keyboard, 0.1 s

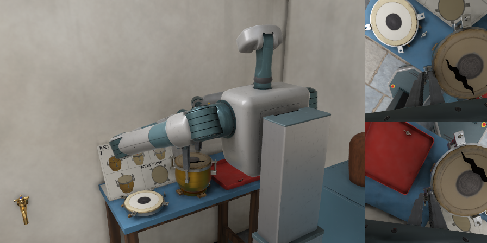R 69 745 1707, 0 100 0, -67 0 -74, 14. L -1 745 1473, 0 100 0, 33 0 94, 13. Base. Camera 950, -1 33 95, 100 3 0

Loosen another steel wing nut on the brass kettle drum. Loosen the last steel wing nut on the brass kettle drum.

R> e4 z32 L> e4 z33
